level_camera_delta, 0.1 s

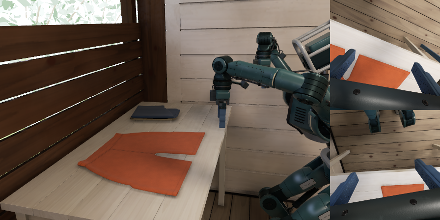R 457 294 1382, 0 100 0, -13 0 -99, 110. L 204 360 1055, 0 100 0, -13 0 -99, 110. Base. Camera 1395, -1 29 96, 100 3 0

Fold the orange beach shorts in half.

R498501500500500500500 L498502500500500500500 B529508489
